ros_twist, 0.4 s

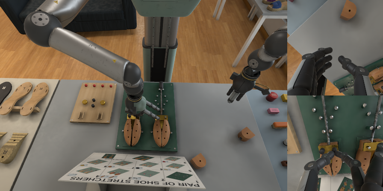R 437 -111 64, 0 0 -100, 0 100 0, 0, tips 0 -11 145, 23 102 129, 0 6 147, -23 101 131. L 373 326 137, 0 0 -100, 77 -63 0, 15, tips 0 17 145, 23 -16 147, 0 -15 147, -23 -15 147. Base. Camera 814 -42 775, -57 -5 -82, -5 100 -2

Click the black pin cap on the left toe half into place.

right_twist: {linear: {x: 0.000, y: 0.001, z: -0.032}, angular: {x: 0.00, y: 0.00, z: 0.00}}
right_gripper: {position: 0.000}
right_thumb: {thumb_x: 0.000, thumb_y: 0.011, thumb_z: -0.005}
right_index: {index_x: 0.000, index_y: -0.003, index_z: 0.002}
right_middle: {middle_x: 0.000, middle_y: -0.020, middle_z: -0.009}
right_ring: {ring_x: 0.000, ring_y: 0.000, ring_z: 0.000}
left_twist: {linear: {x: -0.001, y: 0.000, z: 0.000}, angular: {x: 0.00, y: 0.00, z: 0.00}}
left_gripper: {position: 0.015}
left_thumb: {thumb_x: 0.000, thumb_y: 0.000, thumb_z: 0.000}
left_index: {index_x: 0.000, index_y: 0.000, index_z: 0.000}
left_middle: {middle_x: 0.000, middle_y: 0.000, middle_z: 0.000}
left_ring: {ring_x: 0.000, ring_y: 0.000, ring_z: 0.000}
cmd_vel: {linear: {x: 0.000, y: 0.000}, angular: {z: 0.000}}
